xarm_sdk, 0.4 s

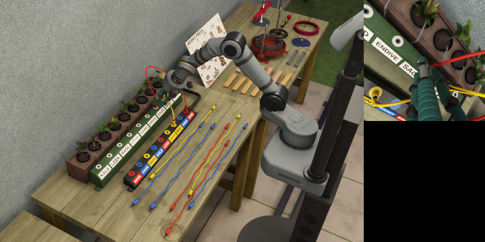R 733 3 118, 49 1 -87, 87 1 49, 28. Base. Camera -121 1398 1417, 35 -67 -66, -87 -49 3
arm.set_servo_cartesian([733.1, 3.0, 117.6, 150.5, -0.3, 90.6])
arm.set_gripper_position(189)
base.move(0.0, 0.0, 0.0)

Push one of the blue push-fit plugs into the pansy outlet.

arm.set_servo_cartesian([691.8, 2.0, 163.1, 154.9, 3.8, 95.0])
base.move(0.0, -0.1, 0.0)
